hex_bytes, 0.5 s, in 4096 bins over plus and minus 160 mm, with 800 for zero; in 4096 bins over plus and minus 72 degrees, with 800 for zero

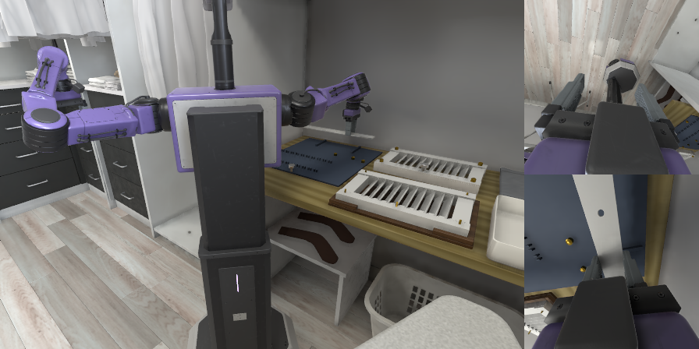R 452 416 1476, 0 100 0, 64 0 77, 40. L -662 238 983, 0 100 0, 55 0 84, 94. Base. Camera 528, -1 40 92, 100 2 0

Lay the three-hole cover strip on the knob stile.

7EF8007FA800800800ACE80280C805800800800000801800792
